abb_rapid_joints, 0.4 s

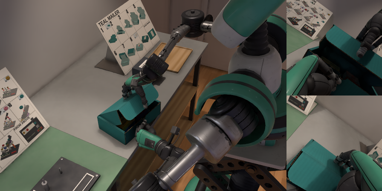R joints 95 17 -91 111 52 -98 104, 447 45 883, -6 1 -100, 98 -20 -6, 87, tips 15 -4 125, 21 98 126, 4 99 126, -12 96 121, -27 94 107. L joints 57 57 -113 123 113 65 13, 399 59 789, 49 -84 -24, -87 -46 -16, 0, tips 14 -52 121, 22 -48 125, 5 -39 119, -10 -41 60, -21 -40 54. Torso joints 204. Base. Camera 12 793 1635, 36 -68 -64, -89 -46 -1
T_ROB_R: MoveAbsJ [94.9,17.3,-91.2,111.1,52.0,-97.9,103.5], vmax, fine, tool0;
T_ROB_R: g_MoveTo 86.9;
T_ROB_R: Set_thumb [15.0,-3.5,124.7];
T_ROB_R: Set_index [20.8,98.1,125.6];
T_ROB_R: Set_middle [3.9,98.6,125.7];
T_ROB_R: Set_ring [-12.2,96.5,121.4];
T_ROB_R: Set_little [-27.4,94.2,107.3];
T_ROB_L: MoveAbsJ [57.0,57.2,-112.7,122.7,113.0,64.7,13.4], vmax, fine, tool0;
T_ROB_L: g_MoveTo 0.0;
T_ROB_L: Set_thumb [13.6,-52.0,120.6];
T_ROB_L: Set_index [22.0,-47.5,124.7];
T_ROB_L: Set_middle [5.0,-38.6,118.8];
T_ROB_L: Set_ring [-9.6,-41.5,59.8];
T_ROB_L: Set_little [-21.1,-40.1,53.9];
Set_torso [203.6];
Set_base [0.0,0.0,0.0];

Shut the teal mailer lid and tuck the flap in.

T_ROB_R: MoveAbsJ [95.3,14.5,-99.8,114.5,36.5,-101.5,111.6], vmax, fine, tool0;
T_ROB_R: g_MoveTo 78.6;
T_ROB_R: Set_thumb [15.0,5.8,124.5];
T_ROB_R: Set_index [21.2,96.4,126.2];
T_ROB_R: Set_middle [3.9,96.7,125.5];
T_ROB_R: Set_ring [-12.2,93.0,121.3];
T_ROB_R: Set_little [-27.8,92.7,107.9];
T_ROB_L: MoveAbsJ [57.0,57.1,-112.6,122.6,113.1,64.7,13.3], vmax, fine, tool0;
T_ROB_L: Set_thumb [18.7,-69.4,110.3];
T_ROB_L: Set_index [18.6,-33.2,117.7];
T_ROB_L: Set_middle [4.5,-35.5,117.7];
T_ROB_L: Set_ring [-10.2,-42.0,57.8];
T_ROB_L: Set_little [-21.4,-41.0,52.6];
